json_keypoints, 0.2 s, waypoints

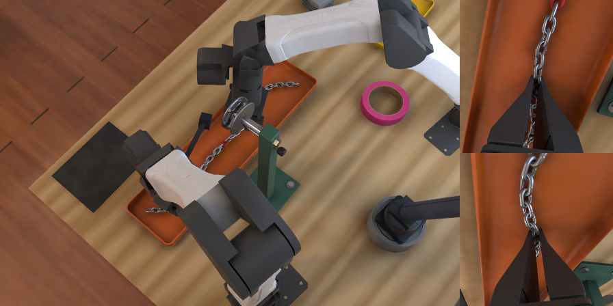R 372 47 18, -13 17 -98, -81 -58 0, 8. L 338 213 18, 15 -25 -96, -96 -26 -8, 8. Camera -27 395 940, 35 -25 -90, -65 -76 -4
{"right": {"points": [387.0, 25.8, 135.0, 383.3, 54.8, 17.7, 360.2, 38.4, 17.8]}, "left": {"points": [320.3, 243.7, 132.8, 324.8, 209.8, 17.0, 351.9, 217.1, 19.3]}}

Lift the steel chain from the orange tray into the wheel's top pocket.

{"right": {"points": [387.1, 25.9, 134.8, 380.0, 52.5, 17.6, 363.7, 40.9, 17.6]}, "left": {"points": [320.1, 243.7, 132.8, 328.5, 210.9, 17.3, 347.8, 216.0, 18.9]}}
